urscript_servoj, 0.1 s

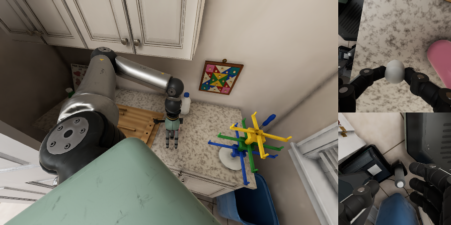R joints 12 29 -123 49 4 -17 27, 60 -326 558, -1 0 -100, 0 100 0, 40, tips 0 -30 145, 23 28 146, 0 28 146, -23 28 146. L joints 100 64 -114 131 -76 -4 18, 368 291 1088, -4 -3 -100, 72 69 -5, 18, tips 0 19 144, 23 -79 145, 0 -17 146, -23 -80 145. Torso joints 939. Base. Head 45 48. Camera 109 56 1664, 47 47 -74, 70 -71 0
servoj([0.2118, 0.5110, -2.1470, 0.8484, 0.0760, -0.3015, 0.4727]) # right
rq_move(175) # right
set_thumb([0.000, -0.030, 0.145]) # right
set_index([0.023, 0.028, 0.146]) # right
set_middle([0.000, 0.028, 0.146]) # right
set_ring([-0.023, 0.028, 0.146]) # right
servoj([1.7372, 1.1220, -1.9836, 2.2782, -1.3179, -0.0644, 0.3155]) # left
rq_move(218) # left
set_thumb([0.000, 0.019, 0.144]) # left
set_index([0.023, -0.079, 0.145]) # left
set_middle([0.000, -0.017, 0.146]) # left
set_ring([-0.023, -0.080, 0.145]) # left
set_torso([0.939])
set_base([0.000, 0.000, 0.0000])
set_head([0.7798, 0.8383])

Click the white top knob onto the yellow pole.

servoj([0.2135, 0.5144, -2.1474, 0.8554, 0.0767, -0.3047, 0.4717]) # right
rq_move(174) # right
servoj([1.8697, 0.9710, -2.0321, 2.2376, -1.2862, 0.0516, 0.5133]) # left
rq_move(248) # left
set_thumb([0.000, -0.016, 0.123]) # left
set_middle([0.000, 0.032, 0.108]) # left
set_ring([-0.023, -0.079, 0.145]) # left
set_torso([0.938])
set_base([0.000, 0.000, -0.0004])
set_head([0.7783, 0.8381])
